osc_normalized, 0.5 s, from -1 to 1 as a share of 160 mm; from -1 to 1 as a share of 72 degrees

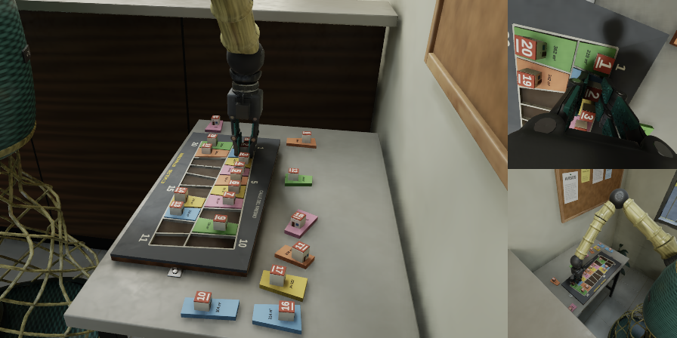R 685 -106 41, 0 0 -100, 93 -38 0, 23. Base. Camera 457 -1090 541, 22 84 -49, 97 -24 1

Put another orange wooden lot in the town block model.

[0.005, -0.001, -0.005, 0.000, 0.003, 0.000, 0.25, 0.000, 0.000, 0.000]
